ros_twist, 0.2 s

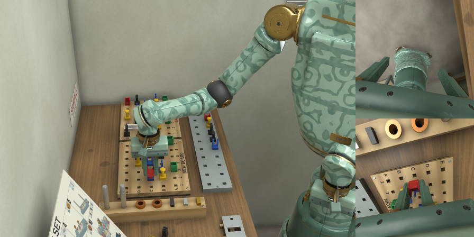R 386 -504 884, -1 0 -100, 60 -80 -1, 21. L 346 43 899, 0 0 -100, 0 -100 0, 110. Base. Camera 1315 166 1774, -73 -45 -52, -52 85 0

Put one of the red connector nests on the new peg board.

right_twist: {linear: {x: 0.001, y: 0.003, z: -0.094}, angular: {x: 0.00, y: 0.00, z: 0.00}}
right_gripper: {position: 0.000}
left_twist: {linear: {x: 0.000, y: 0.000, z: 0.000}, angular: {x: 0.00, y: 0.00, z: 0.00}}
left_gripper: {position: 0.110}
cmd_vel: {linear: {x: 0.000, y: 0.000}, angular: {z: 0.00}}
